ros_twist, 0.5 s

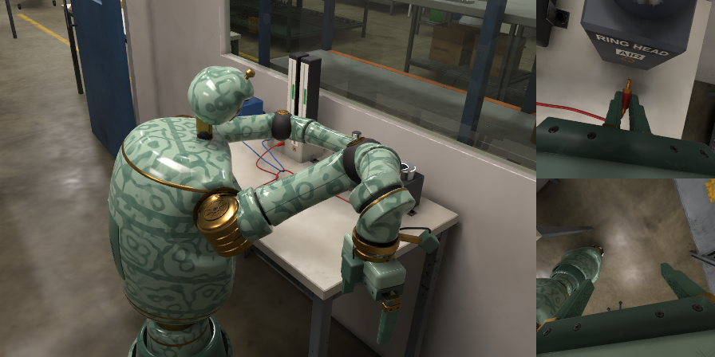R 236 -568 294, 0 0 -100, 0 -100 0, 110. L 639 47 59, 35 12 -93, 32 -95 0, 13. Base. Camera -124 -1088 875, 30 82 -49, 94 -33 2

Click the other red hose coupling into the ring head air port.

right_twist: {linear: {x: 0.000, y: 0.000, z: 0.000}, angular: {x: 0.00, y: 0.00, z: 0.00}}
right_gripper: {position: 0.110}
left_twist: {linear: {x: 0.007, y: 0.001, z: -0.004}, angular: {x: 0.00, y: 0.00, z: 0.00}}
left_gripper: {position: 0.000}
cmd_vel: {linear: {x: 0.000, y: 0.000}, angular: {z: 0.000}}
